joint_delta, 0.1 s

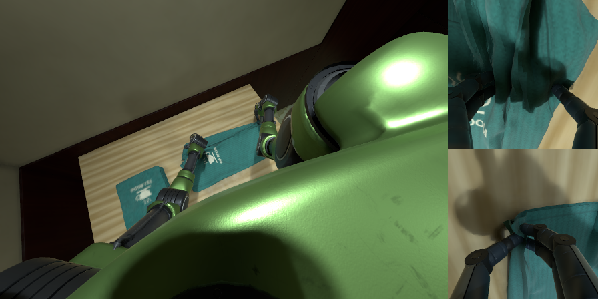R joints 44 17 60 20 -57 132, 442 -549 42, -22 1 -97, -97 6 22, 0, tips 0 -8 144, 12 4 146, -12 5 146. L joints -41 17 53 -36 -43 -120, 498 -86 18, 0 -1 -100, 100 -3 0, 80, tips 0 50 145, 12 -47 146, -12 -46 146. Torso joints 795. Base. Camera 81 -32 975, 31 -19 -93, -52 -85 0

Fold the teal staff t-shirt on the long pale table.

Rt500526484i500479488m500479488 L500503491499504503489t500494500i500506500m500505500 B500500500
